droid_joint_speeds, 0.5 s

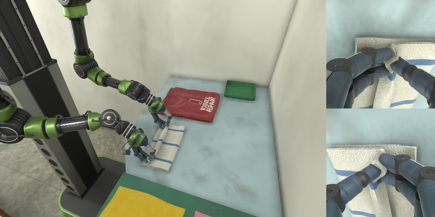R joints -33 -10 99 -44 -42 -127, 487 -51 33, 34 0 -94, -94 0 -34, 0, tips 0 -8 144, 12 6 146, -12 6 147. L joints -10 -19 105 -25 -30 -148, 470 182 26, 33 -1 -94, 94 10 33, 0, tips 0 19 142, 12 5 142, -12 5 143. Torso joints 698. Base. Camera 768 -481 676, -33 73 -60, 93 37 -6

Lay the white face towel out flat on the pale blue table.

[0.03, 0.04, 0.02, 0.17, -0.10, -0.17, 0.76, 0.000, -0.055, 0.019, 0.000, 0.048, 0.013, 0.000, 0.051, 0.013, 0.01, 0.03, 0.04, 0.13, -0.16, -0.14, 0.76, 0.000, 0.037, 0.015, 0.000, -0.053, 0.012, 0.000, -0.054, 0.012, 0.000, 0.000, 0.000, 0.000]
